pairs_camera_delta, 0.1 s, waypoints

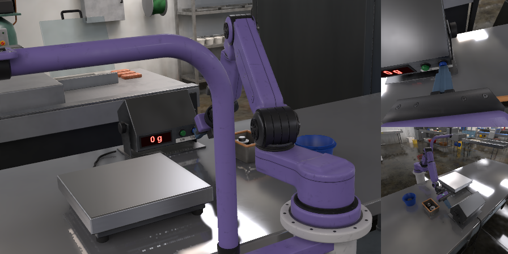R 25 20 1569, -36 36 86, 88 -18 44, 0. Camera 521, -6 -96 -28

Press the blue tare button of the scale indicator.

position x=+13 y=-3 z=-28 rotation rx=+0.1 ry=+0.0 rz=+0.0 grip=+40
